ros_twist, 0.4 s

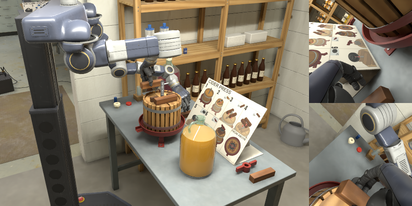R 358 138 1047, 20 -11 -97, -34 92 -17, 25, tips 15 28 124, 24 68 125, 6 68 125, -10 43 56, -22 42 51. L 581 272 815, 28 -3 -96, -32 94 -12, 37, tips 15 -21 124, 24 -73 125, 6 -73 125, -10 -40 66, -21 -39 59. Base. Camera 206 -1167 1604, 12 88 -46, 99 -14 0

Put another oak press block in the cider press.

right_twist: {linear: {x: 0.074, y: 0.019, z: -0.034}, angular: {x: 0.01, y: 0.00, z: 0.02}}
right_gripper: {position: 0.010}
right_thumb: {thumb_x: 0.000, thumb_y: 0.000, thumb_z: 0.000}
right_index: {index_x: 0.000, index_y: 0.000, index_z: 0.000}
right_middle: {middle_x: 0.000, middle_y: 0.000, middle_z: 0.000}
right_ring: {ring_x: 0.000, ring_y: 0.000, ring_z: 0.000}
right_little: {little_x: 0.000, little_y: 0.000, little_z: 0.000}
left_twist: {linear: {x: 0.000, y: 0.000, z: 0.000}, angular: {x: 0.00, y: 0.00, z: 0.00}}
left_gripper: {position: 0.037}
left_thumb: {thumb_x: 0.000, thumb_y: 0.000, thumb_z: 0.000}
left_index: {index_x: 0.000, index_y: 0.000, index_z: 0.000}
left_middle: {middle_x: 0.000, middle_y: 0.000, middle_z: 0.000}
left_ring: {ring_x: 0.000, ring_y: 0.000, ring_z: 0.000}
left_little: {little_x: 0.000, little_y: 0.000, little_z: 0.000}
cmd_vel: {linear: {x: 0.000, y: 0.000}, angular: {z: 0.000}}
